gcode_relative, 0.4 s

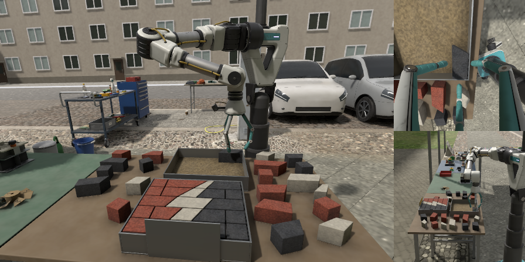R 247 -273 77, 1 0 -100, -60 80 0, 73, tips 0 -41 199, 36 20 199, -41 23 199. Base. Camera 1026 -657 404, -92 26 -28, 28 96 -2

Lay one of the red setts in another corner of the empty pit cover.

G91 G1 X73.6 Y15.1 Z4.5 A0.1 B0.0 C-0.8 S73.8
M100 (thumb) 0.0 -1.0 0.5
M100 (index) -0.5 0.3 1.0
M100 (middle) 4.1 -2.7 0.7
